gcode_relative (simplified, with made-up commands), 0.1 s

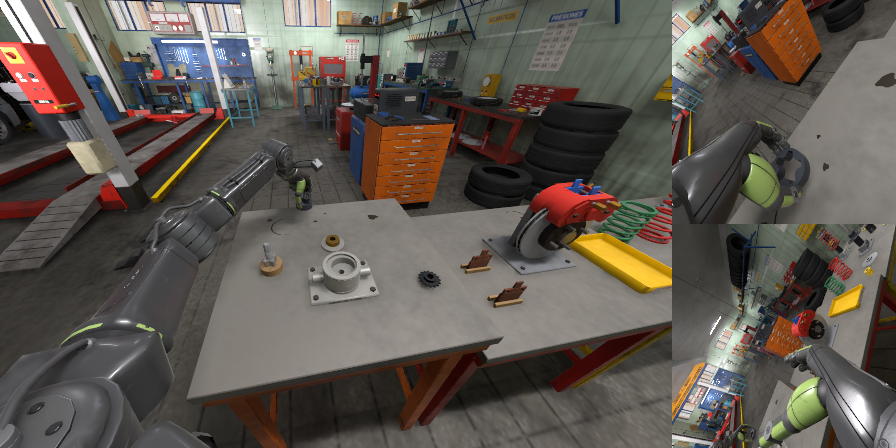R 325 -367 321, 44 89 7, 89 -42 -19, 96, tips 15 -12 123, 21 106 124, 4 106 125, -13 107 122, -28 104 102. L 675 405 78, 1 0 -100, -99 -17 -1, 51, tips 15 -13 124, 24 -79 125, 6 -79 125, -10 -40 58, -21 -40 53. Base. Head 23 36. Camera 102 35 466, 74 32 -59, 40 -92 0

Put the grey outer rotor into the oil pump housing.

T2 G91 G1 X-4.7 Y-4.9 Z23.4 A0.1 B-0.2 C-4.6 S35.9
T2 M100 (ring) -0.9 -0.7 -0.6
